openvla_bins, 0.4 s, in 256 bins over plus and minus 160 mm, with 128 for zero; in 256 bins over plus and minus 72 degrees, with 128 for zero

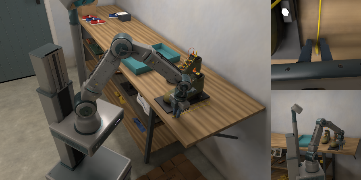R 232 137 1136, -3 77 63, 53 55 -64, 17. Base. Camera 820, 4 -78 -62

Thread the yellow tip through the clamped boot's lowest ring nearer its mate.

128 125 126 128 129 129 0 128 128 128
